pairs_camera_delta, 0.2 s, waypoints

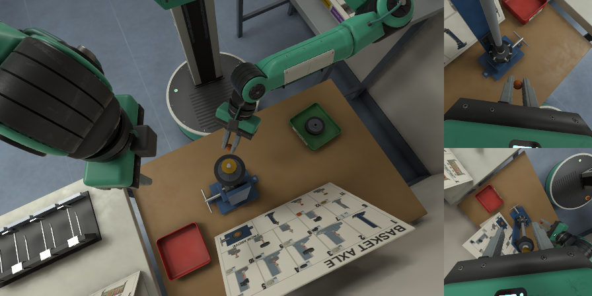R -126 21 389, 5 29 96, -3 -96 29, 55. L 21 -4 691, -20 71 68, -87 -44 20, 17. Base. Camera 812, -7 -29 -95

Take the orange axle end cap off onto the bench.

R: position x=+53 y=-1 z=+2 rotation rx=-0.1 ry=+0.2 rz=-0.1 | L: position x=+4 y=+16 z=+51 rotation rx=-0.1 ry=-0.3 rz=+0.6 grip=-9 | base forward=+0 left=+0 turn_left=+0.0
